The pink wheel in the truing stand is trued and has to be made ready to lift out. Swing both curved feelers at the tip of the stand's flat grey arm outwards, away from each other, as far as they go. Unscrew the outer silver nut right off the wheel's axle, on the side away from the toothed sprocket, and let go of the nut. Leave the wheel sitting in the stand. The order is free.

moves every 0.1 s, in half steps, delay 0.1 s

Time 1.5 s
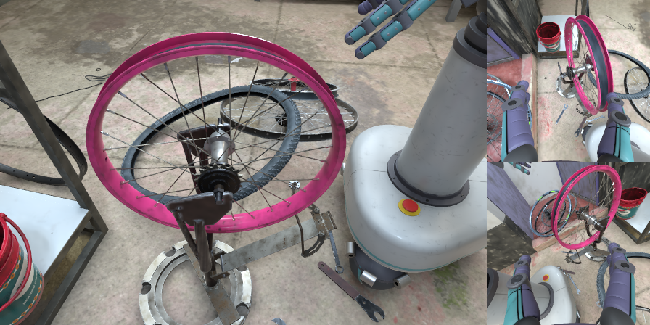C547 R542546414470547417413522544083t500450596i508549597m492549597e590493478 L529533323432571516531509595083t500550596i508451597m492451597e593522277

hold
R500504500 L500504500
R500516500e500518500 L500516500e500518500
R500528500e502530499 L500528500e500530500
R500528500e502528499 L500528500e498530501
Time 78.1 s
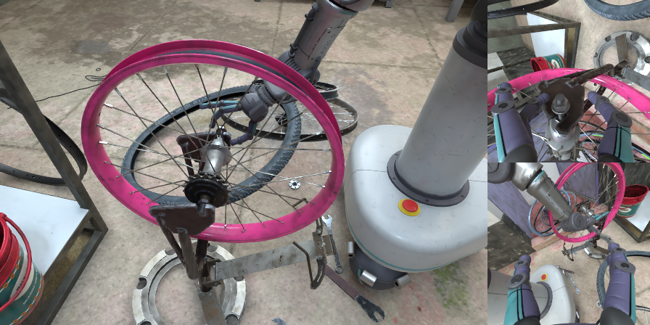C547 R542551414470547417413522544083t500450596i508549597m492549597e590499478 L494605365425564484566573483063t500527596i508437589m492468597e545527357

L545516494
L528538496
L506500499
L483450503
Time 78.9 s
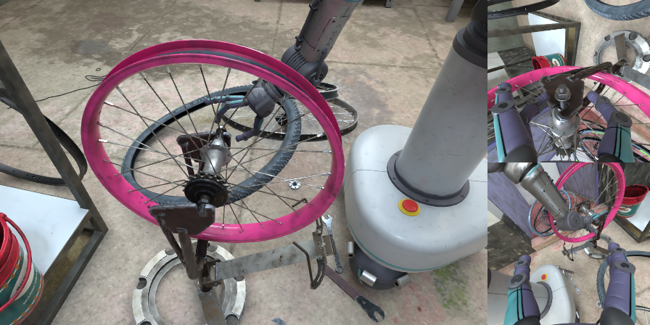C547 R542551414470547417413522544083t500450596i508549597m492549597e590499478 L491603366425564484566573483061t500527596i508437589m492473597e545526357

L542516497
L554498494
L545516494
L528538496
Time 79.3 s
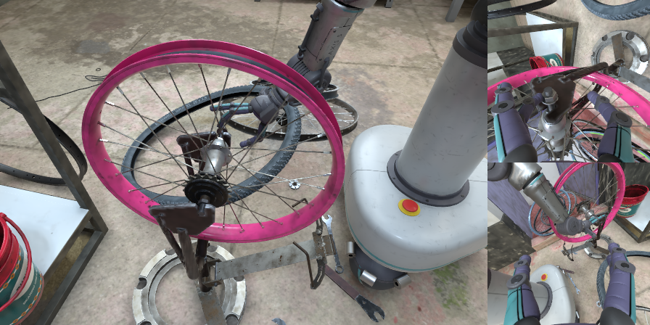C547 R542551414470547417413522544083t500450596i508549597m492549597e590499478 L499605365425564484566573483064t500527596i508437589m492466597e545526358

L506500499
L483450503e493450492
L451450508
L430486511
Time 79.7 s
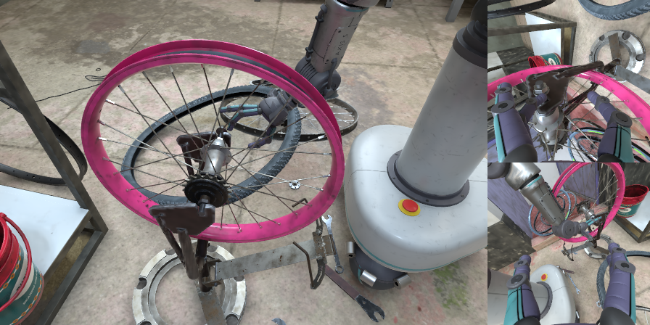C547 R542551414470547417413522544083t500450596i508549597m492549597e590498478 L496601365425564484566573483061t500527596i508437589m492472597e545523357

L462520506
L509532499
L541516495
L554498494
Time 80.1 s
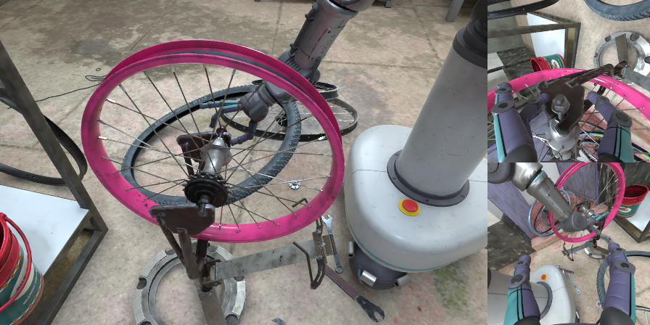C547 R542551414470547417413522544083t500450596i508549597m492549597e590499478 L493605366425564484566573483062t500527596i508437589m492471597e545527357

L545516494
L528538496
L506500499
L483452503
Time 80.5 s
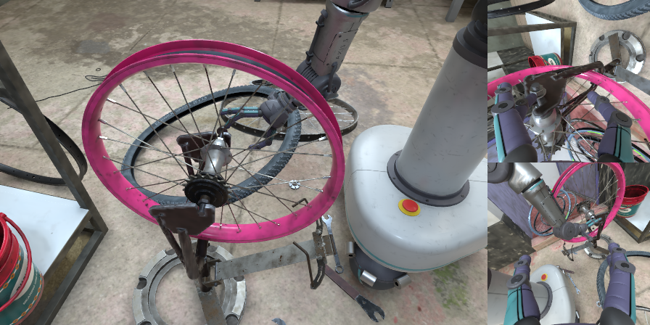C547 R542551414470547417413522544083t500450596i508549597m492549597e590499478 L501608365425564484566573483067t500527596i508437589m492461596e545527358

L450450506
L429482509
L447500508
hold
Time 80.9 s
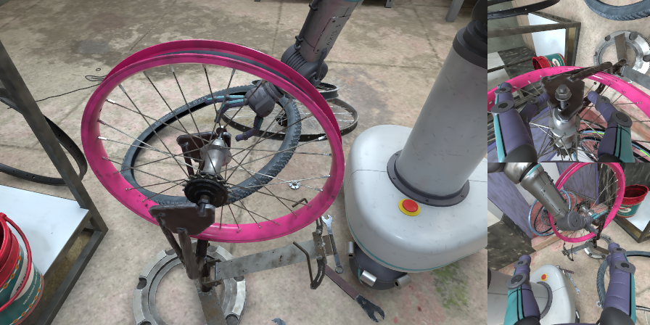C547 R542551414470547417413522544083t500450596i508549597m492549597e590499478 L490601366425564484566573483061t500527596i508437589m492472597e545525357

L498500501
hold
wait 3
L513518499
L530532496
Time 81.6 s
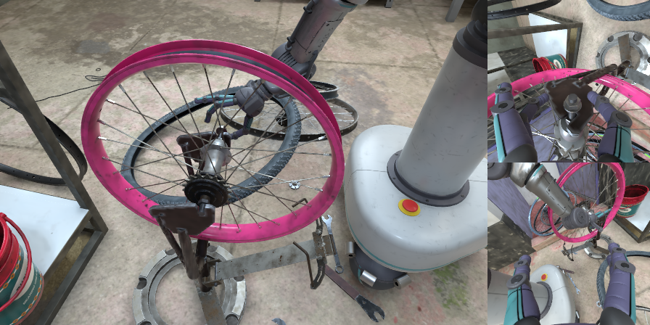C547 R542551414470547417413522544083t500450596i508549597m492549597e590498478 L489601366425564484566573483061t500527596i508437589m492473597e545527357

L544518493500502500500
L553498492
L545516494
L526536497
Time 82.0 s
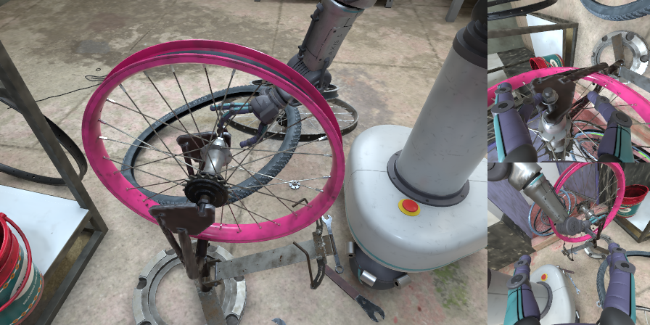C547 R542551414470547417413522544083t500450596i508549597m492549597e590498478 L499605365425564485566573482064t500527596i508437589m492466597e545526358

L504500500
L483448503
L451448508
L429486509
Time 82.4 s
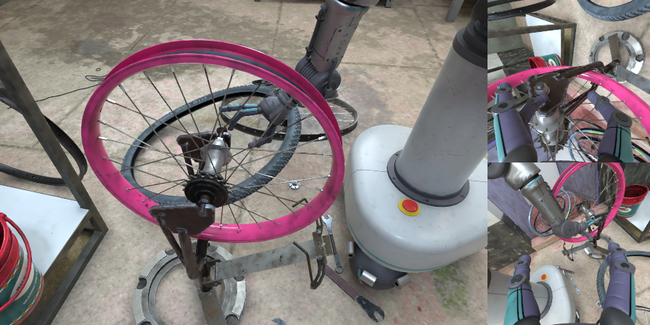C547 R542551414470547417413522544083t500450596i508549597m492549597e590498478 L498601365425564485566573482061t500527596i508437589m492472597e545522358

L459520505
L509534499
L543516494
L553498492
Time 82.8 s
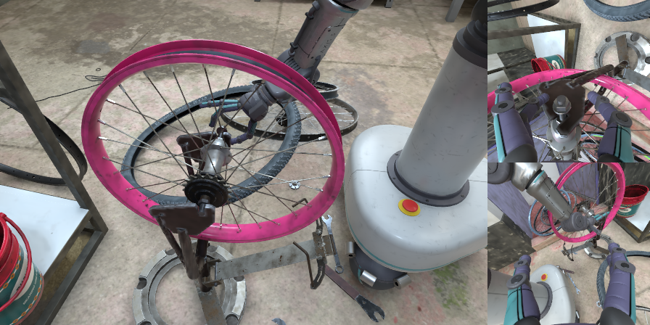C547 R542551414470547417413522544083t500450596i508549597m492549597e590499478 L493605366425564484566573482062t500527596i508437589m492471597e545527358

L545516494
L526538497
L507500500
L484452505501500497500
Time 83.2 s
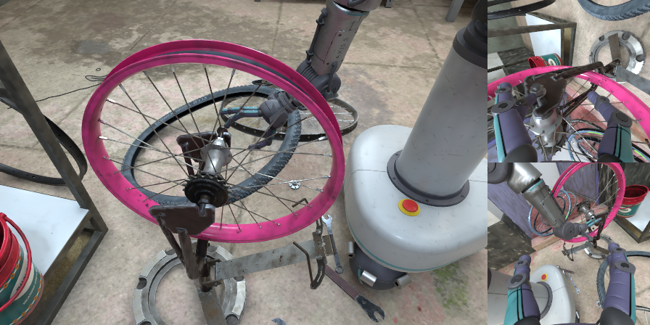C547 R542551414470547417413522544083t500450596i508549597m492549597e590499478 L501607365425564485566573482066t500527596i508437589m492463596e546527359

L449452509
L430486511
L461520504
L509532499
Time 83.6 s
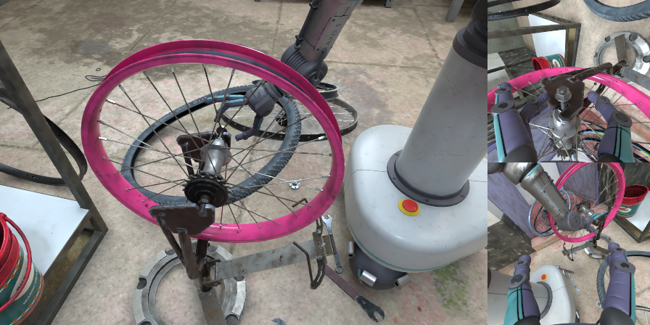C547 R542551414470547417413522544083t500450596i508549597m492549597e590499478 L490602366425564484566573483061t500527596i508437589m492472597e545527358

L541516495
L553498492e493480492
L545516494e493502481
L528538496
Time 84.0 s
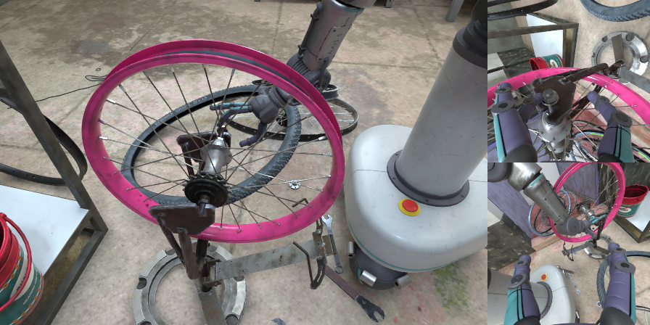C547 R542551414470547417413522544083t500450596i508549597m492549597e590499478 L498605365425564484566573483065t500527596i508437589m492465597e545526357

L507500500
L486450504
L451452508
L431486508
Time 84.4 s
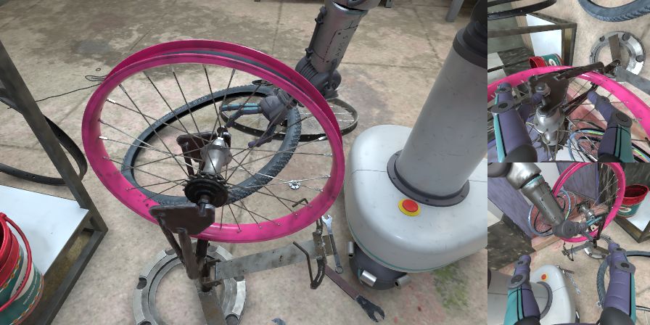C547 R542551414470547417413522544083t500450596i508549597m492549597e590499478 L498602365425564485566573483063t500527596i508437589m492470597e544523356

L459520505
L509534499
L543516494
L553496492
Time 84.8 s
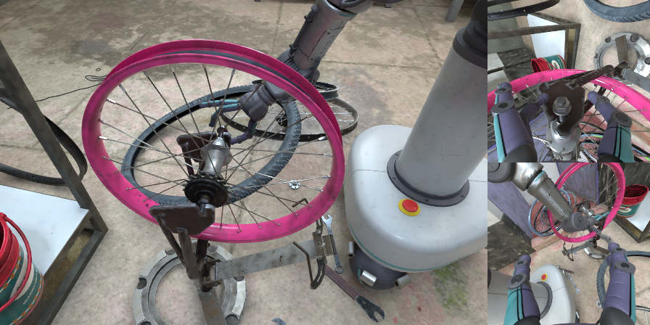C547 R542551414470547417413522544083t500450596i508549597m492549597e590499478 L493606366425564484566573483062t500527596i508437589m492471597e545528356

L545516494
L528538496
L507500500
L484452505
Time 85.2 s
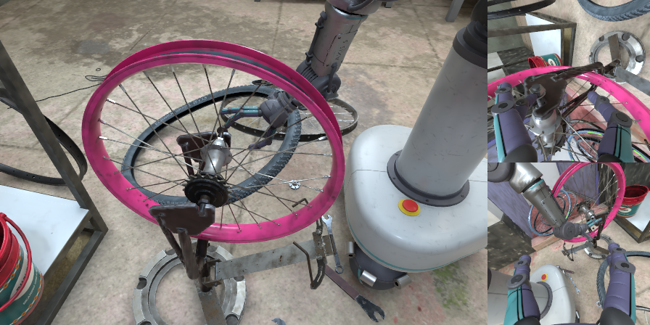C547 R542551414470547417413522544083t500450596i508549597m492549597e590499478 L501608365424564484565574483069t500527596i508437589m492456595e545527357

L448452507
L430486511
L462520506
L509532499
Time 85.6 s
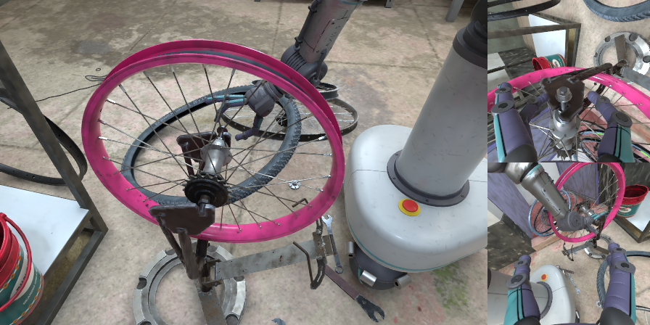C547 R542551414470547417413522544083t500450596i508549597m492549597e590499478 L491603367425564484566573483061t500527596i508437589m492473597e545527357

L541516495
L553498492
L545516494
L528538496
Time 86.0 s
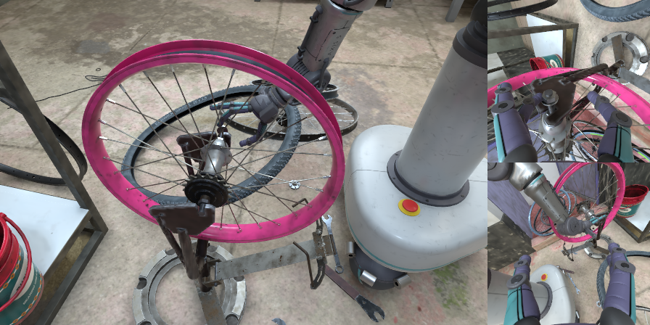C547 R542551414470547417413522544083t500450596i508549597m492549597e590499478 L499605366425564484566573483065t500527596i508437589m492466597e545527357

L507500500
L486450504
L450452506
L430486511
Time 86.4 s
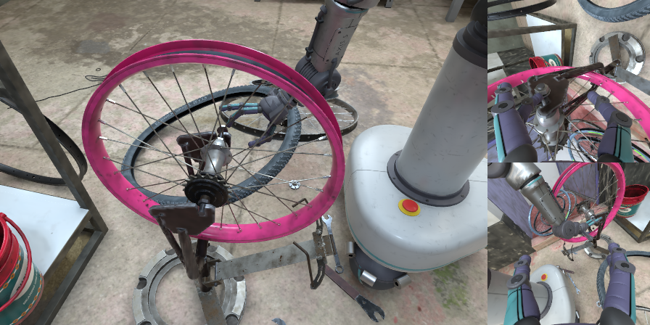C547 R542551414470547417413522544083t500450596i508549597m492549597e590499478 L498602366425564484566573483062t500527596i508437589m492470597e544523357

L460520507
L509534499
L543516494
L553498492
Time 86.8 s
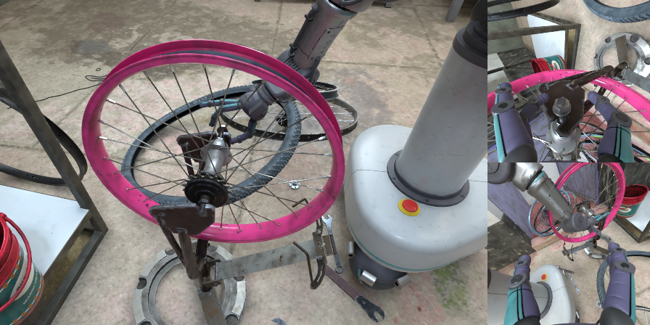C547 R542551414470547417413522544083t500450596i508549597m492549597e590499478 L493606366425564484566573483061t500527596i508437589m492472597e545528357

L545516494
L528538496
L507500500
L486450504
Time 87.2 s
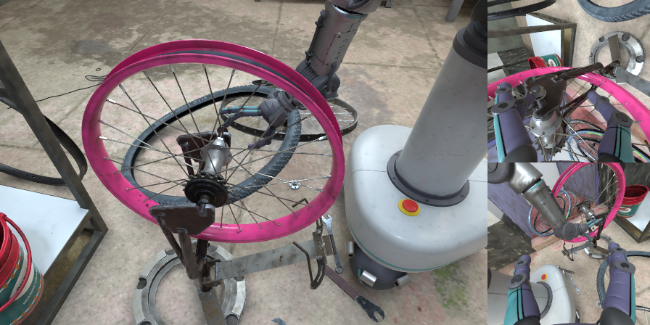C547 R542551414470547417413522544083t500450596i508549597m492549597e590499478 L501608365424564484565574483071t500527596i508437589m492453594e545527358

L450452506
L431486508
L459520505
L509534499
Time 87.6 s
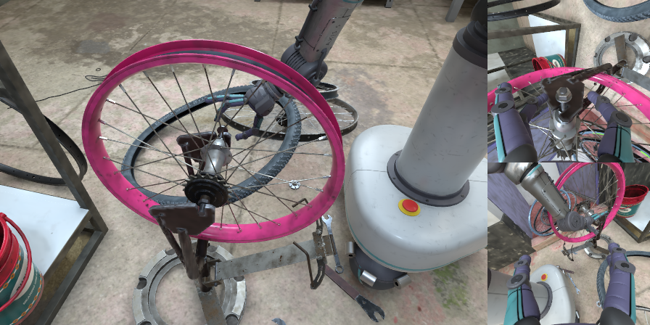C547 R542551414470547417413522544083t500450596i508549597m492549597e590499478 L490602367425564484566573483061t500527596i508437589m492472597e545527357

L543516494
L554498494
L545516494
L528538496
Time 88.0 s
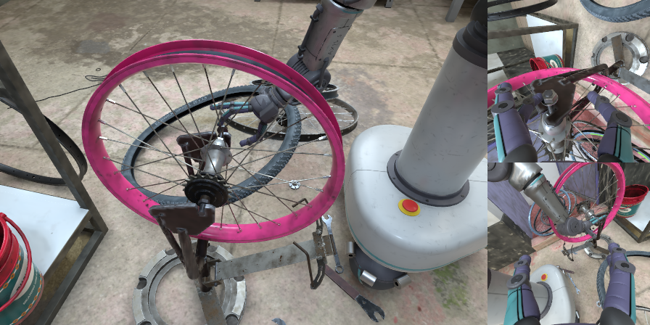C547 R542551414470547417413522544083t500450596i508549597m492549597e590499478 L499605366425564485566573483065t500527596i508437589m492465597e545527358

L506500499
L486450504
L451452508
L427482510
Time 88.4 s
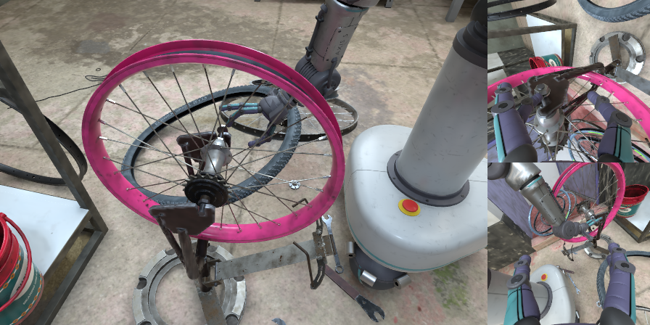C547 R542551414470547417413522544083t500450596i508549597m492549597e590499478 L496601366425564484566573483062t500527596i508437589m492471597e545523358

L446500506
L480500502
hold
hold
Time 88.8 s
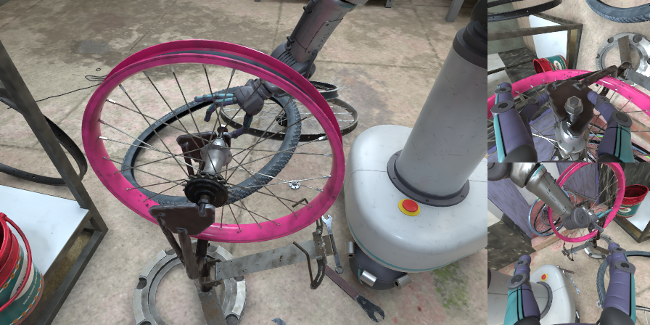C547 R542551414470547417413522544083t500450596i508549597m492549597e590499478 L489601367425564484566573483061t500527596i508437589m492473597e545526358

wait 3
L515518498
L532534495
L547518493
L554496494e496476498
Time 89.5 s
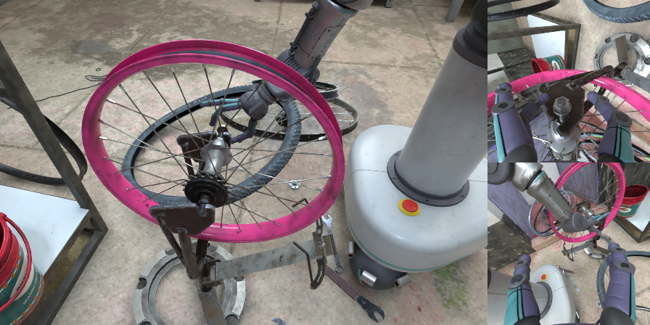C547 R542551414470547417413522544083t500450596i508549597m492549597e590499478 L493605366425564484566573483062t500527596i508437589m492472597e545527358

L545516494
L527538494
L505500497499500498500
L483444503
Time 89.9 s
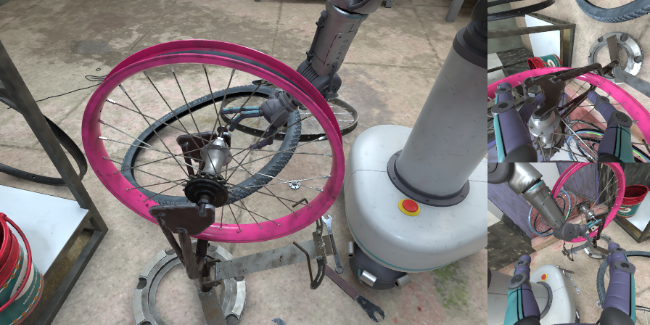C547 R541551414470547417413522544083t500450596i508549597m492549597e590499478 L501607365425564484566573482062t500527596i508437589m492472597e545527358

L452448509
L430486511
L459520505
L509532499
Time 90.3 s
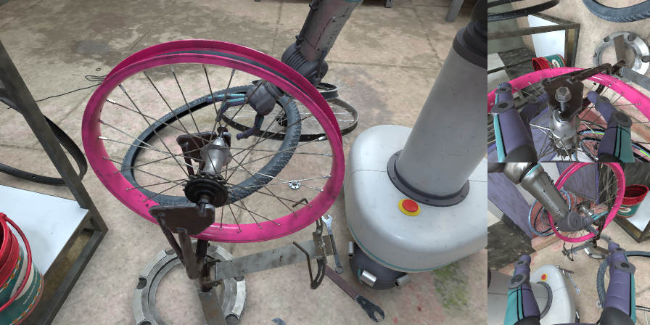C547 R542551414470547417413522544083t500450596i508549597m492549597e590499478 L491602367425564484566573483061t500527596i508437589m492473597e545527357

L543516494
L553498492
L545518494
L528538496
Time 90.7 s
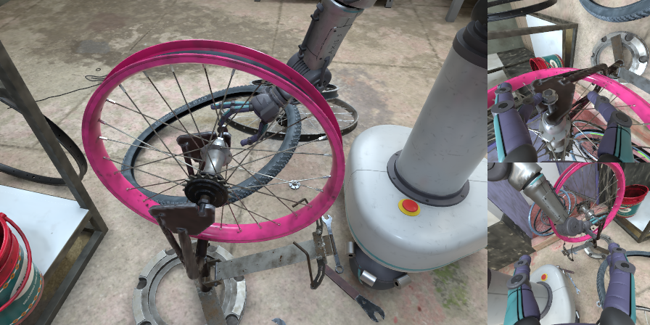C547 R542551414470547417413522544083t500450596i508549597m492549597e590499478 L499605366425564484566573482064t500527596i508437589m492467597e545526358

L507500500
L481446504
L451448508
L432486510
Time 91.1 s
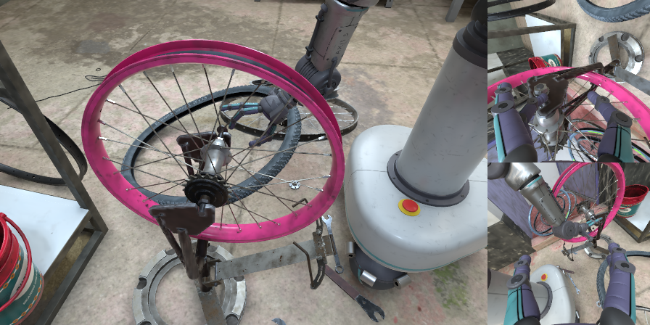C547 R542551414470547417413522544083t500450596i508549597m492549597e590499478 L498602366425564484566573482061t500527596i508437589m492472597e545523358

L461520504
L509534499
L541516495
L553498492e494480494
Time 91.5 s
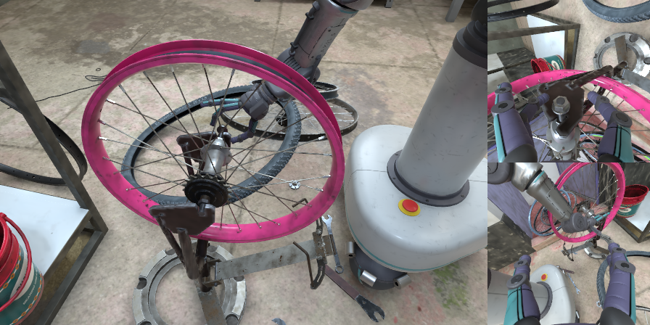C547 R542551414470547417413522544083t500450596i508549597m492549597e590499478 L493605367425565484566573482062t500527596i508437589m492471597e545527358

L545516494e495506487
L528536496e500532488
L506500499
L483450503
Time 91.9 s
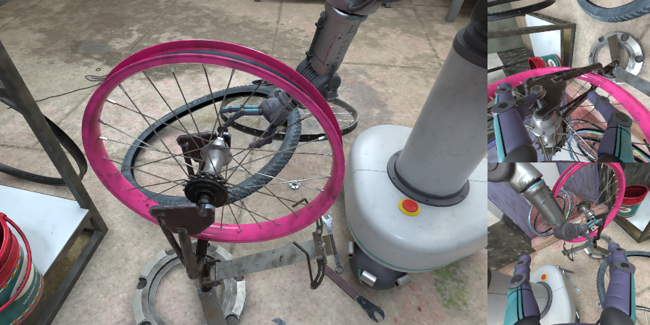C547 R542551414470547417413522544083t500450596i508549597m492549597e590499478 L501608366425564484566573482065t500527596i508437589m492464596e545528356

L451450508
L432486510
L461520504
L509534499
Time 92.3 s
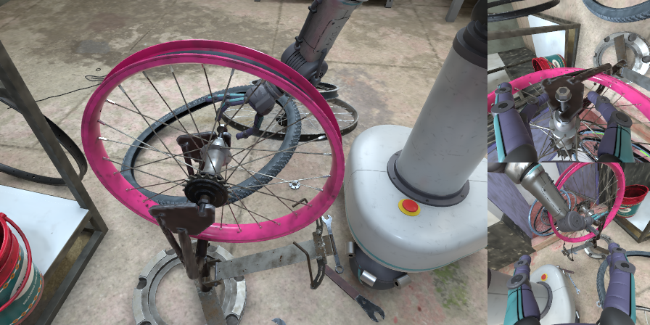C547 R542551414470547417413522544083t500450596i508549597m492549597e590499478 L491602367425564484566573483061t500527596i508437589m492473597e545527356

L541516495
L554498494
L545516494
L528536496
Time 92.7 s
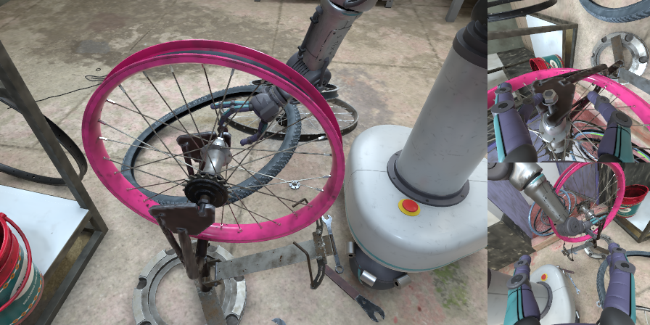C547 R542551414470547417413522544083t500450596i508549597m492549597e590499478 L500606366425564484566573482066t500527596i508437589m492463596e545527357

L506500499
L483448503
L451448508
L429486509
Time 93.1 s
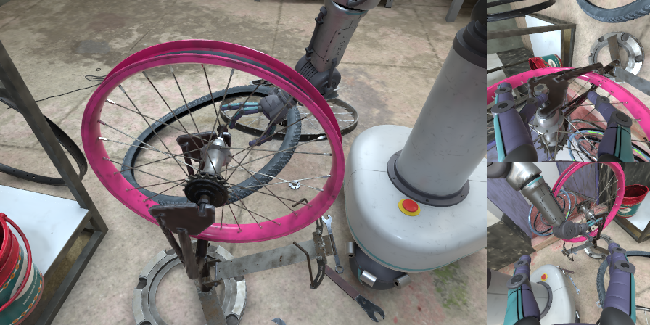C547 R542551414470547417413522544083t500450596i508549597m492549597e590499478 L498602367425564484566573482061t500527596i508437589m492472597e544523357

L459520505
L509534499
L544516496
L554498494
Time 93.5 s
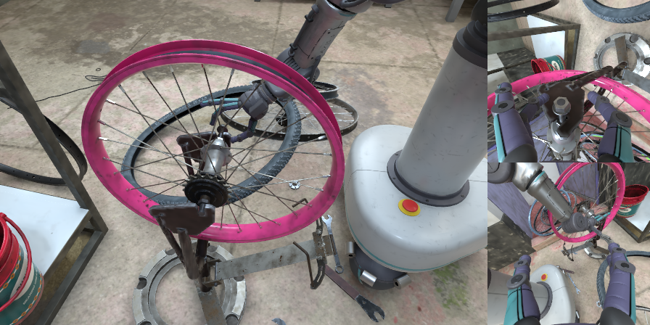C547 R542551414470547417413522544083t500450596i508549597m492549597e590499478 L495605367425564484566573482063t500527596i508437589m492468597e545528357

L545516494
L528538496
L506500499
L483450503
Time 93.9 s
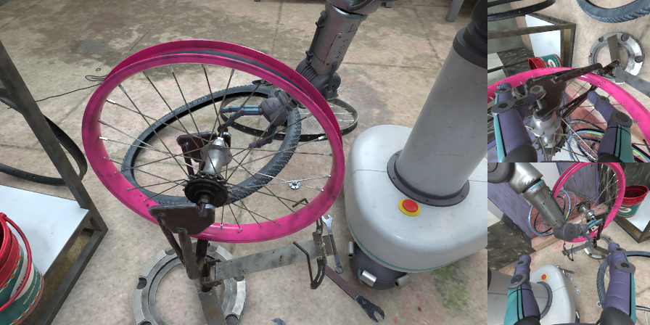C547 R542551414470547417413522544083t500450596i508549597m492549597e590499478 L501608366425564484566573482066t500527596i508437589m492462596e545528357

L451450508
L430486511
L459520505
L509532499
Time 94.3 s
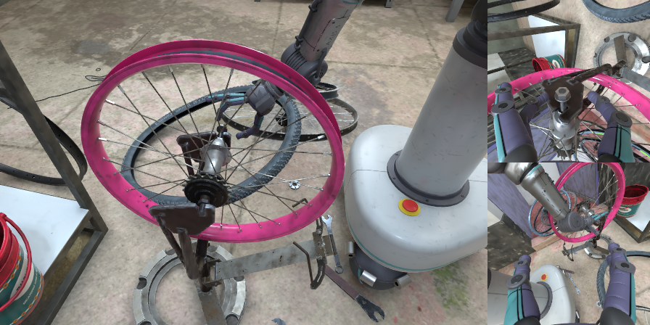C547 R542551414470547417413522544083t500450596i508549597m492549597e590499478 L491603368425565484566573483061t500527596i508437589m492473597e545527357

L543516494
L553498492
L545516494
L528538496
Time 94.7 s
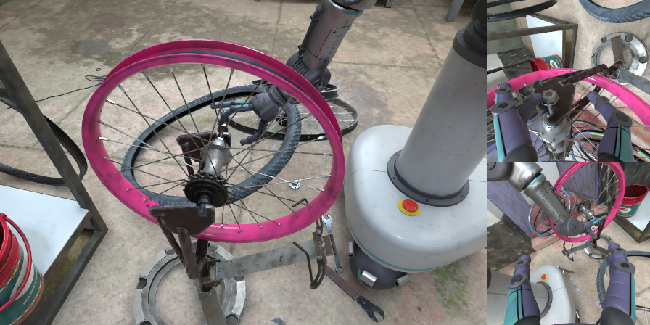C547 R542551414470547417413522544083t500450596i508549597m492549597e590499478 L499605367425564484566573482065t500527596i508437589m492465597e545527358

L506500499
L483450503
L451450508
L432486510
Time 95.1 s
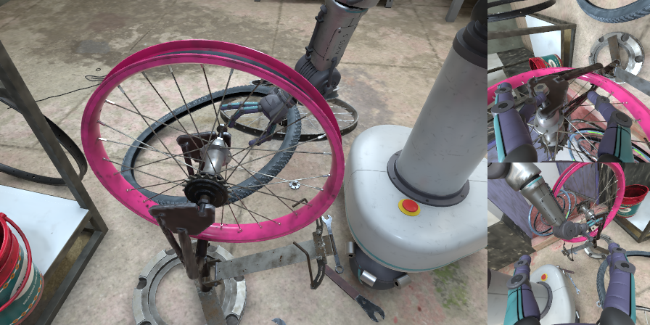C547 R542551414470547417413522544083t500450596i508549597m492549597e590499478 L498602367425564484566573482062t500527596i508437589m492471597e545523358

L459520505
L509534499
L543516494
L553498492
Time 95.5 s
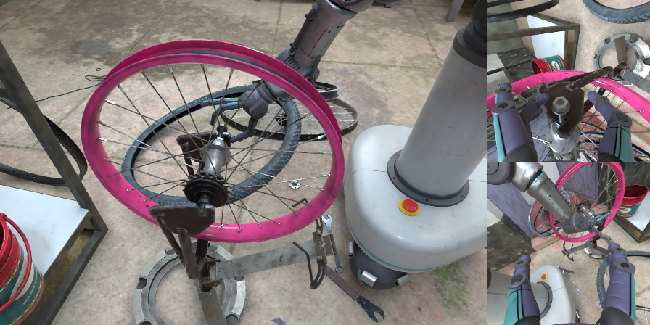C547 R542551414470547417413522544083t500450596i508549597m492549597e590499478 L493606367425565484566573482062t500527596i508437589m492470597e545528358

L545516494
L528538496
L506500499
L484450505
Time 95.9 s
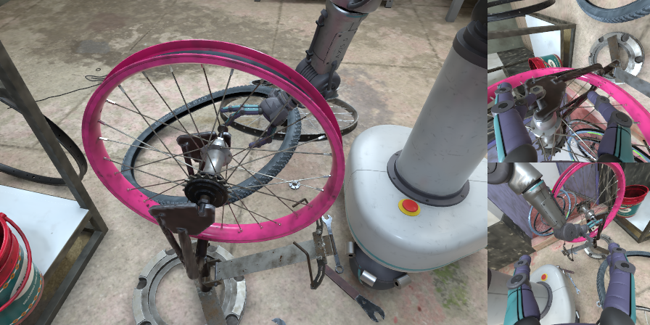C547 R542551414470547417413522544083t500450596i508549597m492549597e590499478 L501608366425564484566573482069t500527596i508437589m492457595e545528358

L448450507
L429482509
L447500508
hold
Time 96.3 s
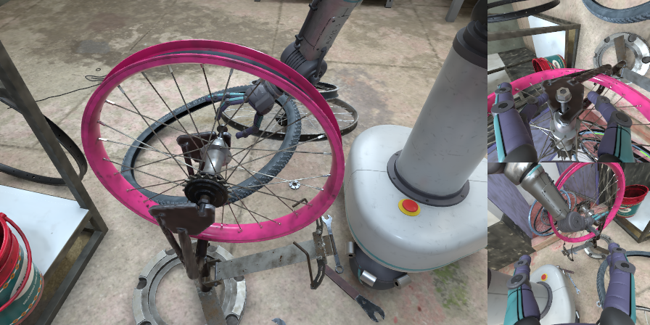C547 R542551414470547417413522544083t500450596i508549597m492549597e590499478 L490601368425565484566573482061t500527596i508437589m492473597e545526358

hold
hold
hold
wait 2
L513518495
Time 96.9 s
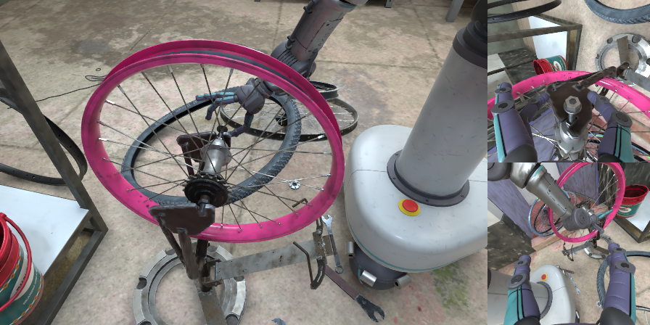C547 R542551414470547417413522544083t500450596i508549597m492549597e590499478 L489601368425565484566573482061t500527596i508437589m492473597e545526358

L527532491
L545516490
L553498492e495478496
L545518494
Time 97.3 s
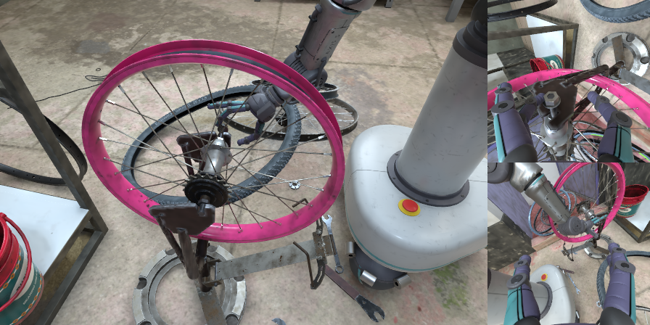C547 R542551414470547417413522544083t500450596i508549597m492549597e590499478 L498605367425564484566573482064t500527596i508437589m492466597e545526358

L526538497
L506500499
L484450505
L449452509
